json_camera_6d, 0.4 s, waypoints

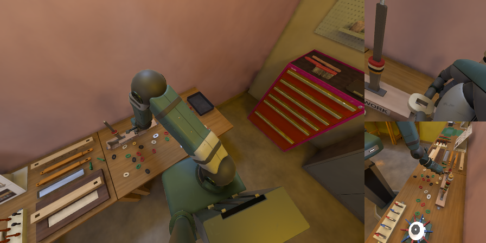R -329 56 877, -30 64 71, -46 -75 48, 13, tips 17 27 106, 17 65 108, 7 43 69. Base. Camera 978, 0 -54 -84
{"arm": {"position": [-0.329, 0.056, 0.877], "rotation": [-0.837, 0.181, -0.517, -0.457, -0.750, 0.477], "gripper": 0.013, "thumb": [0.017, 0.027, 0.106], "index": [0.017, 0.065, 0.108], "middle": [0.007, 0.043, 0.069]}, "base": [0.000, 0.000, 0.000]}

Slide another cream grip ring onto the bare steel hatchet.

{"arm": {"position": [-0.417, 0.005, 0.830], "rotation": [-0.812, 0.174, -0.557, -0.479, -0.742, 0.468], "gripper": 0.010, "thumb": [0.017, 0.028, 0.106], "index": [0.018, 0.061, 0.106], "middle": [0.007, 0.043, 0.069]}, "base": [0.000, 0.000, 0.000]}
